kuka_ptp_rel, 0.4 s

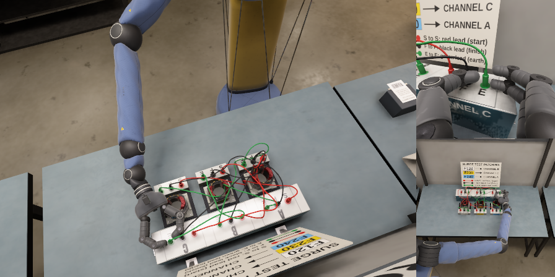R joints 40 51 -54 58 4 27 155, 1058 -576 120, 91 41 -8, 41 -91 -2, 21, tips 0 -23 158, 15 21 160, -15 20 159. Torso joints 863. Base. Camera 1163 -426 992, -46 2 -89, 14 99 -5

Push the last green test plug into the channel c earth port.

PTP_REL {A1 -1.62, A2 2.31, A3 1.08, A4 3.41, A5 0.17, A6 -1.00, A7 0.57}
GRIP(22.5)
SET_thumb({thumb_x 0.0, thumb_y 0.9, thumb_z -0.5})
